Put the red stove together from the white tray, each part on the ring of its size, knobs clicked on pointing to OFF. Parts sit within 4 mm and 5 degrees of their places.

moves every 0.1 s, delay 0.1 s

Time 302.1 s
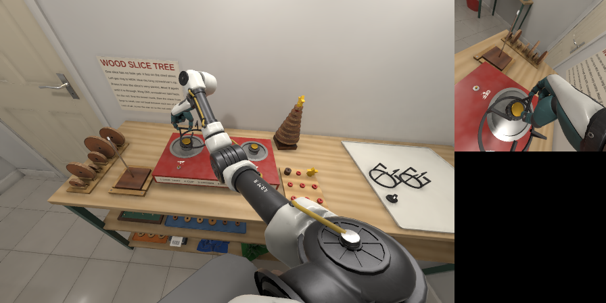C545 R458608389500600500400500506023t515521624i515573625m507544563r490542556l478541551e508590322 E464541

B515517503
B512513502
B508509501
hold
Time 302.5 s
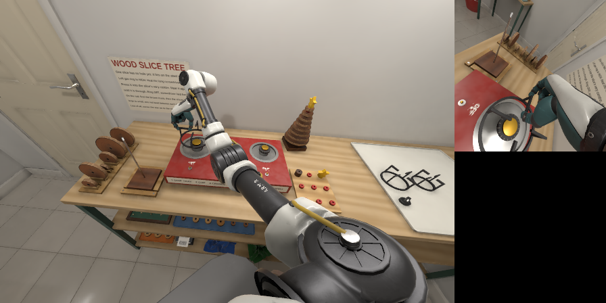C545 R458608389500600500400500506023t515521624i515573625m507544563r490542556l478541551e507590322 E464541

hold
hold
hold
hold
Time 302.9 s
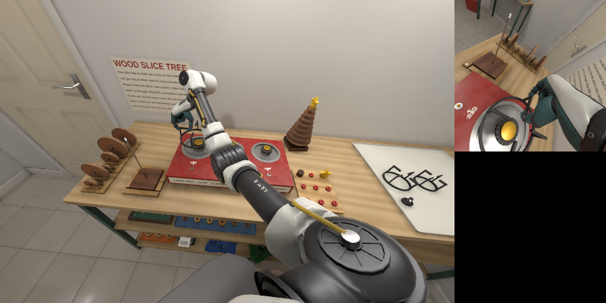C545 R458608389500600500400500506023t515521624i515573625m507544563r490542556l478541551e508590322 E464541

hold
hold
hold
hold
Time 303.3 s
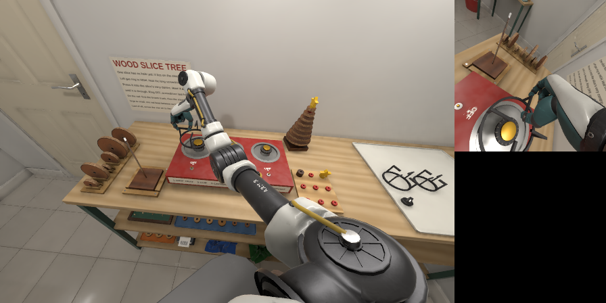C545 R457608389500600500400500506023t515521624i515573625m507544563r490542556l478541551e507590322 E464541

hold
hold
R500503500
R501509501500500499500
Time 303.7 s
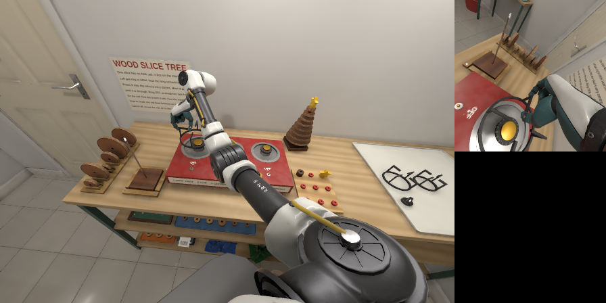C545 R457608389500600500400500506023t515521624i515573625m507544563r490542556l478541551e507590322 E464541

R502516502500501498500
R503519502
R502520502
R502519502500501498500
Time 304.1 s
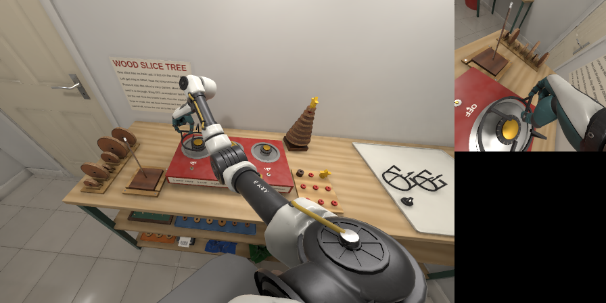C545 R458614390501600500400501506023t515521624i515573625m507544563r490542556l478541551e508591322 E464541

R502515502
R502510502
R501505501
hold
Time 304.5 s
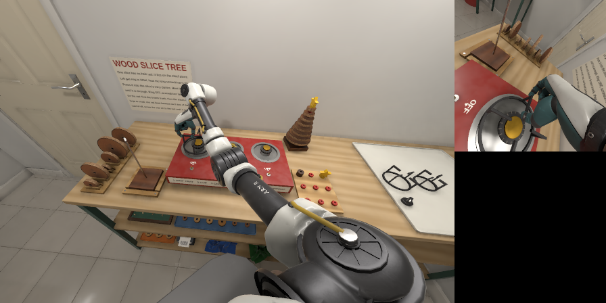C545 R459621392503600499400503507023t515521624i515573625m507544563r490542556l478541551e508592321 E464541

hold
hold
hold
R501501498
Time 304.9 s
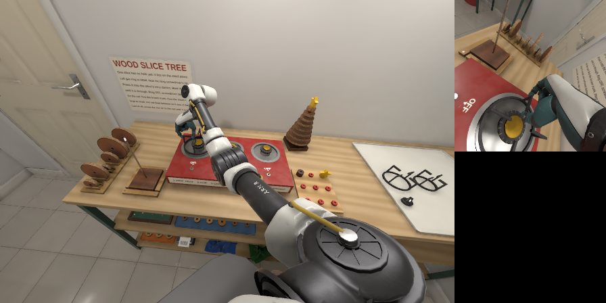C545 R459622392503600499400503507023t515521624i515573625m507544563r490542556l478541551e508592322 E464541

R501504498
R501507498
R501505498
R501504498
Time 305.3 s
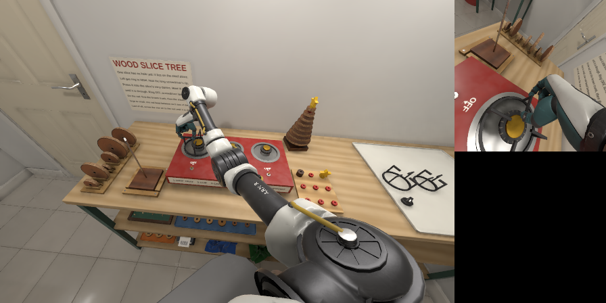C545 R459624392503600499400503507023t515521624i515573625m507544563r490542556l478541551e508593321 E464541

R501501498
R500500497
hold
hold
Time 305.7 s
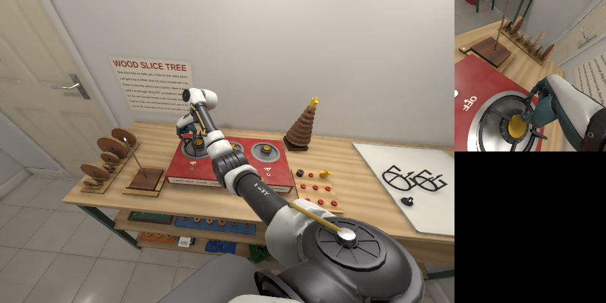C545 R459626392503600500400503507023t515521624i515573625m507544563r490542556l478541551e509594321 E464541

hold
R500498499t502523494i503478494m500501500
Rt500508499i501492499
Rt500499500i500501500m500499500
R500498498t500497500i500503500m500499500
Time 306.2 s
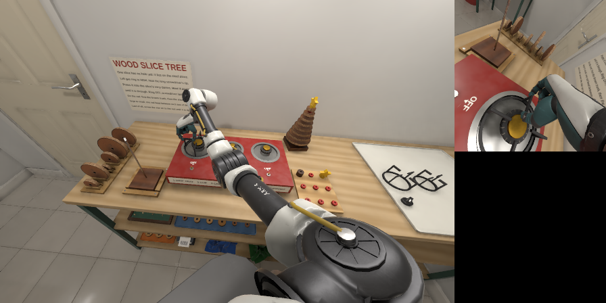C545 R459626392503600499400503507024t515520625i514574625m507545563r490542556l478541551e509594321 E464541

Rt500496500i500505500
Rt500490500i500509500m500500505r500500503l500500503
Rt500493500i500506500m500499507r500499504l500499503
Rm500499507r500500505l501498506
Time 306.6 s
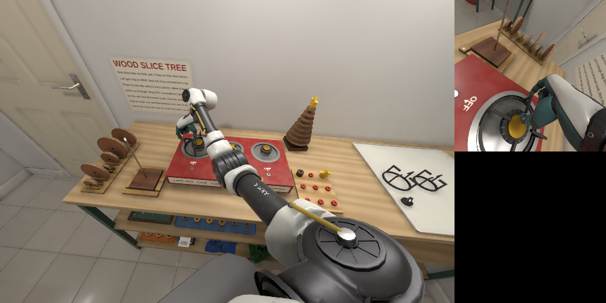C545 R459626392503600500400503507032t515515625i514580625m507544564r490542557l478541552e509594321 E464541

R500496498t501500500m500500506r500500504l500499503
R500486498i501499500r500500503l500500503
R503475498t500501500m500501503l500500502
R517470497500499501500r500500502
